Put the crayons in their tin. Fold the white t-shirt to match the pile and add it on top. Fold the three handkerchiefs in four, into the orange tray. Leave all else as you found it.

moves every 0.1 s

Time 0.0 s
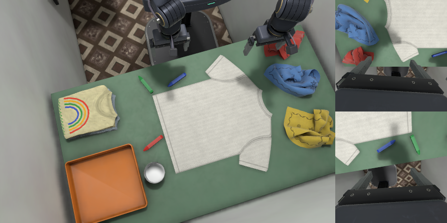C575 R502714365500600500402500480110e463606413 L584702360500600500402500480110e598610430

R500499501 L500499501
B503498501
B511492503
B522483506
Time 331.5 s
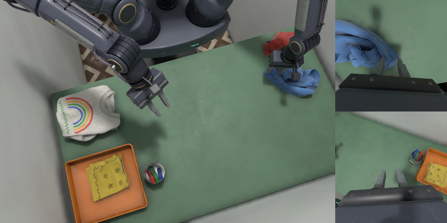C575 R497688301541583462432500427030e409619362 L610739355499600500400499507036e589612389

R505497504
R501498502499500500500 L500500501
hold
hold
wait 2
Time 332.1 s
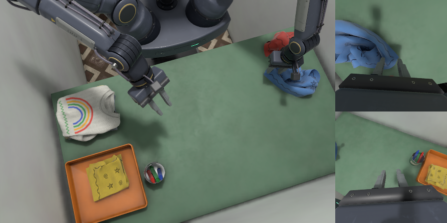C575 R498688301542582461432500427030e409618363 L610739355499600500400499507036e589612388

R499500500
hold
hold
hold
L500501501
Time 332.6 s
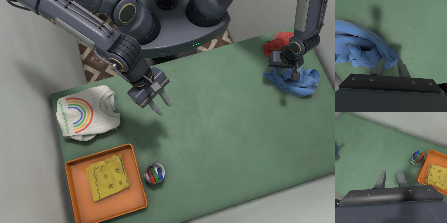C575 R498688301542582461432500427030e409619363 L610739355499600500400499507036e589612388

L499503501
L499506501
L500509501
L500511501
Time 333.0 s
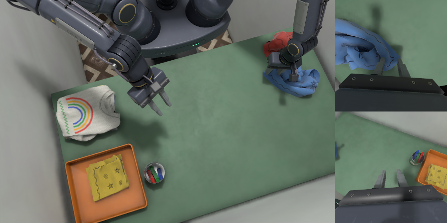C575 R498688301542582461432500427030e409619363 L610742356499600500400499506036e590614386

L500511500
L500511500
L500509501
L500507501
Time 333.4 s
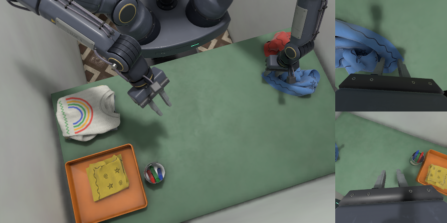C575 R498688301542582461432500427030e409619363 L610747355499600500400499507036e592617383

L499504501
hold
hold
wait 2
L500502501500500500497
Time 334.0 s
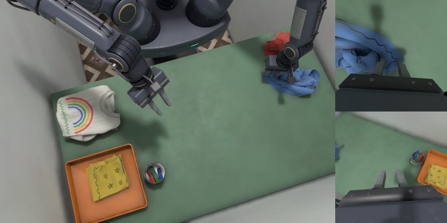C575 R498688301542582461432500427030e409619363 L610747355500600500400500506036e592617382

hold
hold
hold
L499502501500500501497
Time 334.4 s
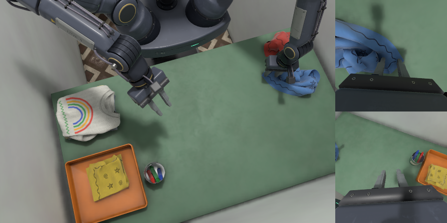C575 R498688301542582461432500427030e409619363 L610747355500600500400500506031e592617382

hold
L499502501500501500497
hold
L498502501500500501497
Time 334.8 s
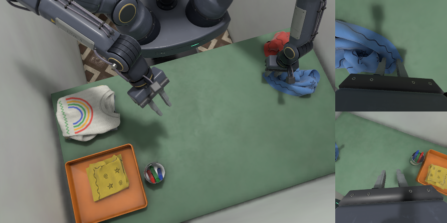C575 R498688301542582461432500427030e409619363 L610747355501600500400501507026e592617382

hold
L499502502501500501497
hold
L499502502500500500497
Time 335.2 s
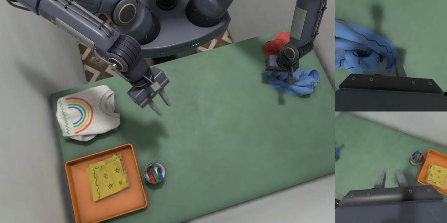C575 R498688301542582461432500427030e409619363 L610747355500600500400500507020e592617382

hold
L499502502500500501497
hold
L499502501501500501497
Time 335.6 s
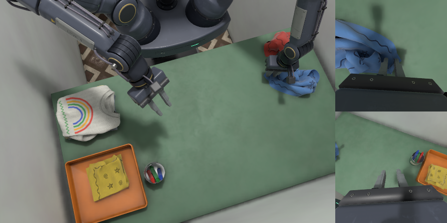C575 R498688301542582461432500427030e409619363 L610747355500600500400500507015e592617382

hold
L498502501500500500497
hold
L499502502500500501497
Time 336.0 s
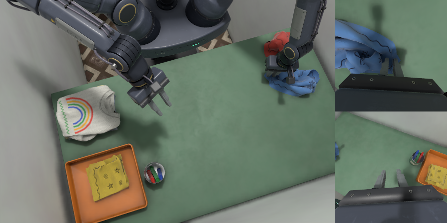C575 R498688301542582461432500427030e409619363 L610747355500600500400500506011e592617382

hold
L499502502500500500497
hold
L499502502500500501497
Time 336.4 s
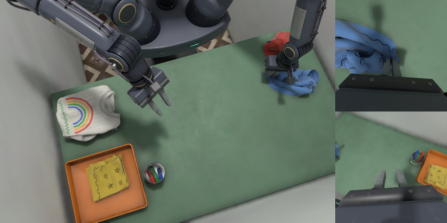C575 R498688301542582461432500427030e409619363 L610747355500600500400500506002e592617382

hold
hold
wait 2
L500502501501500500507
hold
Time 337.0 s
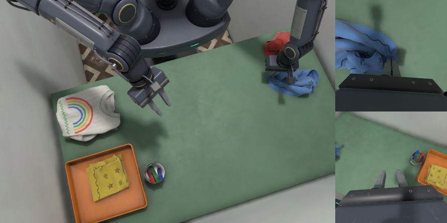C575 R498688301542582461432500427030e409619363 L610747355499600500400499506002e592617382

hold
hold
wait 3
L500497501500500500504
R500499501500499499500 L500491501
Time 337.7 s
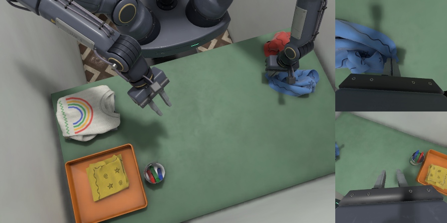C575 R498688301542582461432500427030e409619363 L610746355500600501400500506002e592617382

R501499502 L500481499e490489510
R501499502499499499500 L500472498e487485515
R502499502 L501466497
R502500502499499499500 L501464497
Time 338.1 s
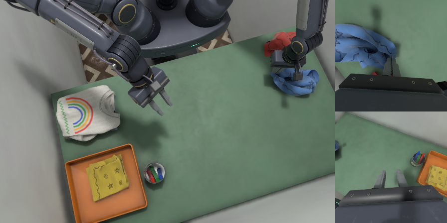C575 R499688301544581461433500426030e408619363 L610734354500600500400500506002e587611389

R502500502499498499500 L501463497500499500500
R502499501499498499500 L501462497
R502499501498498498500 L500463497
R503499502 L500464497
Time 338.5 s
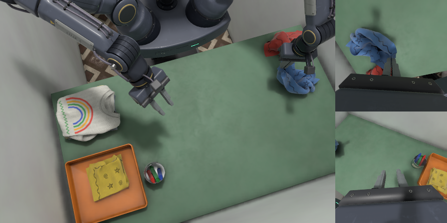C575 R500688302547579461435500424030e407620363 L610717352500600500400500505002e583605401

R504499502499498498500 L498463495500499501500
R504499502498497498500 L496465493500499503500
R505498502497497497500 L493465491500499504500
R506497502498497497500 L492466490500498505500
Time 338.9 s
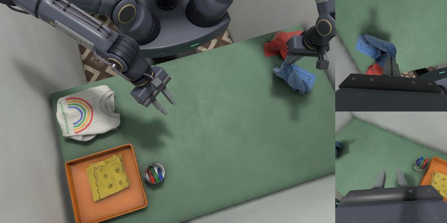C575 R502687302551576460439500421030e407621362 L608701349495600500400495504002e582603409

R506498502498497497500 L491466489500498506500
R507498502497497496500 L490466488500498506500
R507498503497497496500 L490466488500498505500
R507497503497497496500 L490466489500498505500
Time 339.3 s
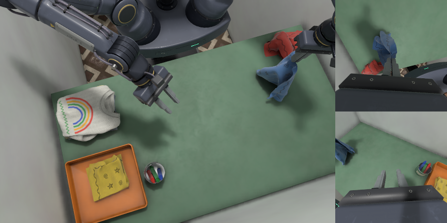C575 R505686303557572460442501418030e405623361 L604686343487599500401487500002e581602411

R507497502497497496500 L490466489500498506500
R507498502498497497500e496507494 L490466489500499506500
R507498502498497497500 L490466488500499506500
R507498502497497496500 L490467488500498506500
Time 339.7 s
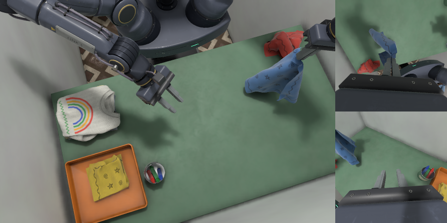C575 R509686303562567460446501416030e404625359 L600671338478598499402478498002e581602409

R507498502497496496500 L488469487500498506500
R507498503498496497500 L485472486500498506500
R508498503498497496500 L480475483500498506500
R508498503498498496500 L478479481500498507500
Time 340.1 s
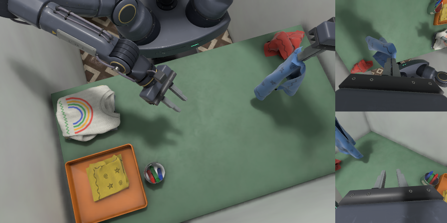C575 R512685304568562462450501413030e403627358 L593659330470595499405470495002e580603404

R508498503498497496500 L477482480499499507500
R509498503498497496500 L476482479499498507500
R508498502498497496500 L475482479499498508500e494503480
R508498503498497496500 L475482479499498508500
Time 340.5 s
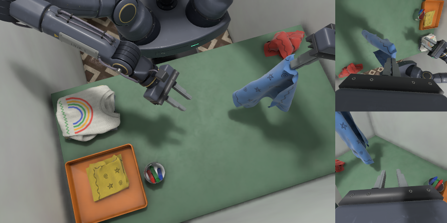C575 R516685305574557463454501411030e404628355 L582651320459591497409459493002e578604396

R508499503498497496500 L475482479499498507500
R509499503498497497500 L476482479499498507500
R509499503498497497500 L476482479499499508500
R508498503498498496500 L476483480499499508500
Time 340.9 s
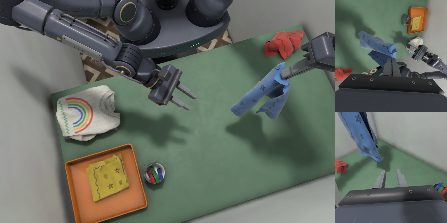C575 R520684305578552465458501409030e405628353 L571644310450586495414449491002e577607388

R508498503498498496500 L477484481499498507500
R507498502498498497500 L480485484500498506500
R505499502498498498500 L485489488500499504500
R503499502 L490493493499500503500
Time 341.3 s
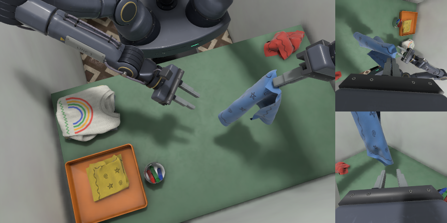C575 R522684306581548466461500408030e407626353 L564638303444582494418443490002e575611380

R501499502500500499500
R501499501500500499500
hold
hold
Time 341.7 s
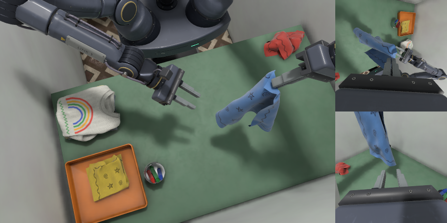C575 R523684306581547466461500408030e408625353 L563638303443582493419442490002e575611380

hold
hold
hold
R500499502
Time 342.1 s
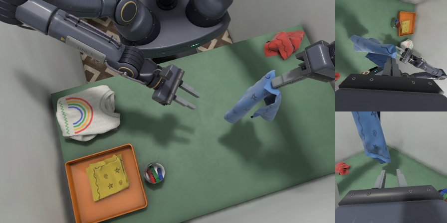C575 R523684306581547466461500408030e408626353 L563638303443582493419442490002e575611380

hold
hold
hold
hold
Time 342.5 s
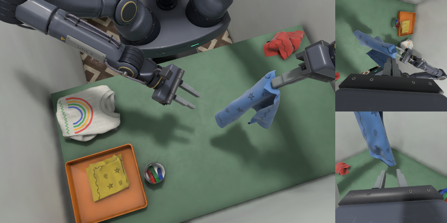C575 R523684306581547466461500408030e408625353 L563638303443582493419442490002e575611380

hold
hold
hold
hold
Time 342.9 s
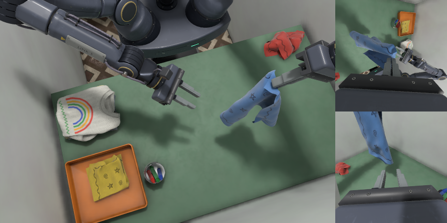C575 R523684306581547466461500408030e408625353 L563638303443582493419442490002e575611380

hold
hold
hold
hold
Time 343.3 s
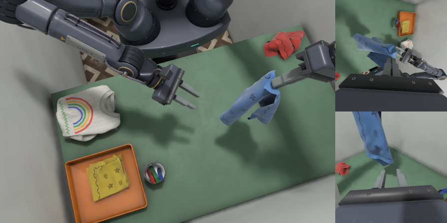C575 R523684306581547466461500408030e408625353 L563638303443582493419442490002e575611380

hold
hold
hold
hold
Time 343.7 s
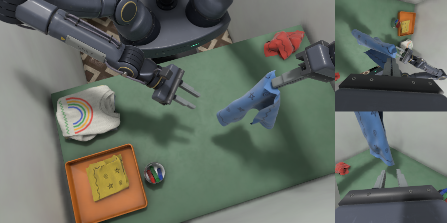C575 R523684306581547466461500408030e408625353 L563638303443582493419442490002e575611380

hold
hold
hold
hold
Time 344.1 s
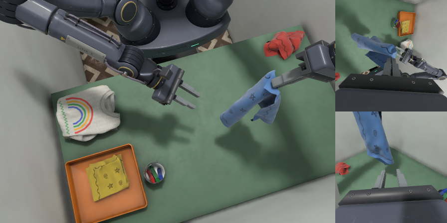C575 R523684306581547466461500408030e408625353 L563638303443582493419442490002e575611380

hold
hold
hold
hold
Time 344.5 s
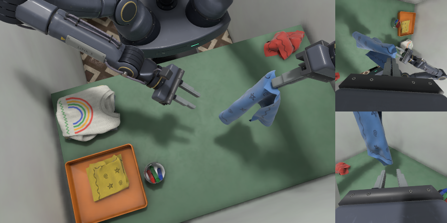C575 R523684306581547466461500408030e408625353 L563638303443582493419442490002e575611380

hold
hold
hold
hold
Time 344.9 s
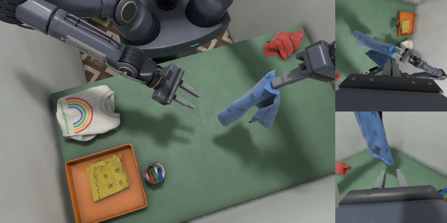C575 R523684306581547466461500408030e408625353 L563638303443582493419442490002e575611380

hold
hold
hold
hold
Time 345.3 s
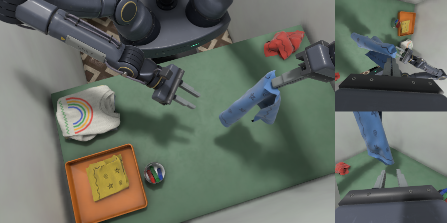C575 R523684306581547466461500408030e408625353 L563638303443582493419442490002e575611380

hold
hold
hold
hold
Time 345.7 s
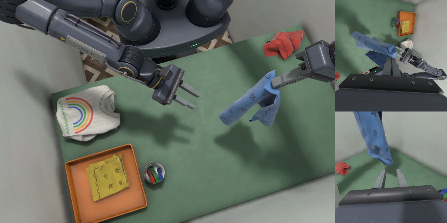C575 R523684306581547466461500408030e408625353 L563638303443582493419442490002e575611380

hold
hold
hold
hold
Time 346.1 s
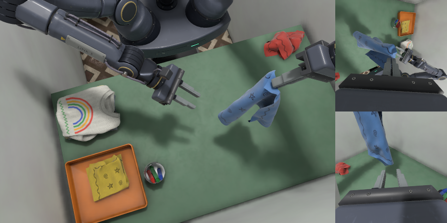C575 R523684306581547466461500408030e408625353 L563638303443582493419442490002e575611380

hold
hold
hold
hold
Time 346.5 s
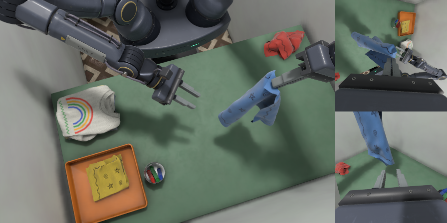C575 R523684306581547466461500408030e408625353 L563638303443582493419442490002e575611380

hold
hold
hold
hold
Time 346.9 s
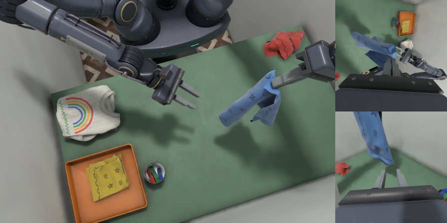C575 R523684306581547466461500408030e408625353 L563638303443582493419442490002e575611380

hold
hold
hold
hold
hold
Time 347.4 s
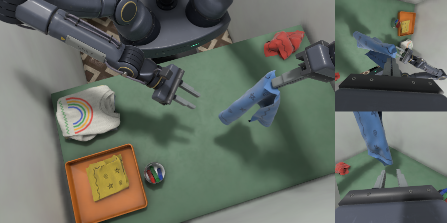C575 R523684306581547466461500408030e408625353 L563638303443582493419442490002e575611380

L501500502500500499500
L501501502500501498500
L500501503500502496500
L500502504500504494500
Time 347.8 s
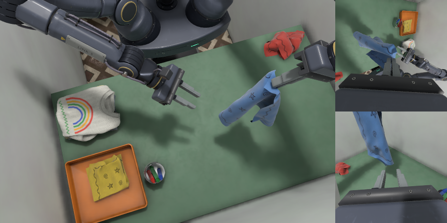C575 R523684306581547466461500408030e408625353 L563638304447584495416446492002e575611379

L500503505500505492500
L501504506500506491500
L501505507500507490500
L501505506500507490500
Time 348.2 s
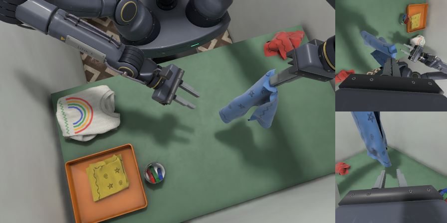C575 R523684306581547466461500408030e408625353 L564641306458591499409458500002e572610379

L501505506500507489500
L501505506499506489500
L501504506499507490500
L501504506499508491500
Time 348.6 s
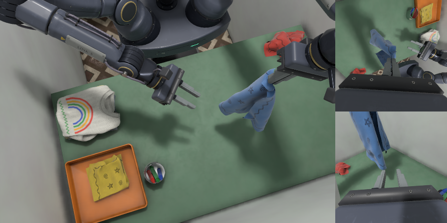C575 R523684306581547466461500408030e408625353 L564643308473596502404473511002e568609381

L501503505499508493500
L501502504499509494500
L501501503499511495500
L500501502498511496500
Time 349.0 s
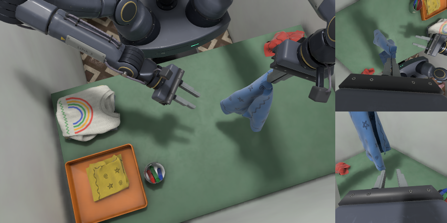C575 R523684306581547466461500408030e408625353 L564644309482598504405481524002e566608381

L500500502498511496500
L500500503498512497500
L500500502498512497500
L501500502497512497500
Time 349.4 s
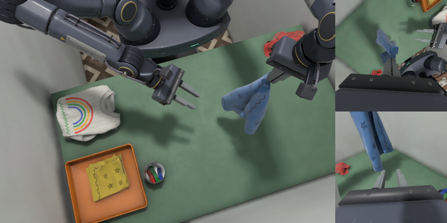C575 R523684306581547466461500408030e408625353 L564644309488599503410488543002e565607382

L501500502497512497500
L501500503498511497500
L501500502498511497500
L501500502498512497500
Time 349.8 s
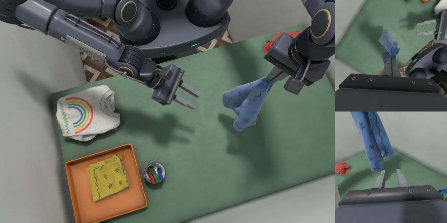C575 R523684306581547466461500408030e408625353 L565645309493600502419493559002e565606384

L500500502498512497500
L500500502498512497500
L501500502498512497500
L501499502498512497500
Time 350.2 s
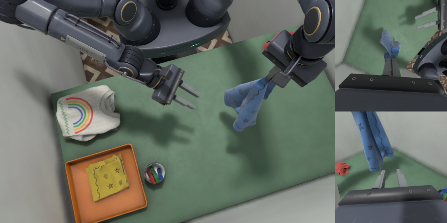C575 R523684306581547466461500408030e408625353 L565645310498600500431499573002e565605386

L501499503498511497500
L500500502498511497500
L501500502498509497500
L501500502498507498500
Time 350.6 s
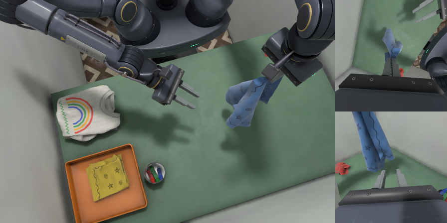C575 R523684306581547466461500408030e408625353 L565645310502600497443504582002e565604388

L500499502499505499500
L500499501499503500500
hold
hold
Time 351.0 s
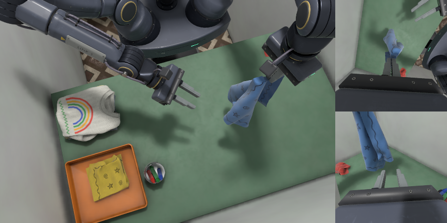C575 R523684306581547466461500408030e408625353 L565645310502600496447505584002e566604389

hold
hold
hold
hold
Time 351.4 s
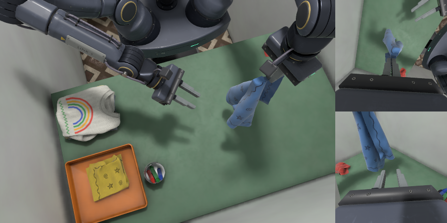C575 R523684306581547466461500408030e408625353 L565645310502600496447505584002e566604389

hold
hold
hold
hold
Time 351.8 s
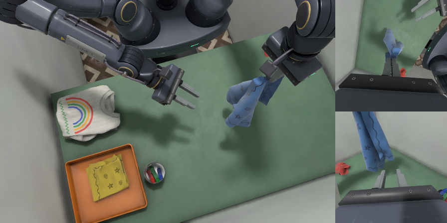C575 R523684306581547466461500408030e408625353 L565645310502600496447505584002e566604389

hold
hold
hold
hold
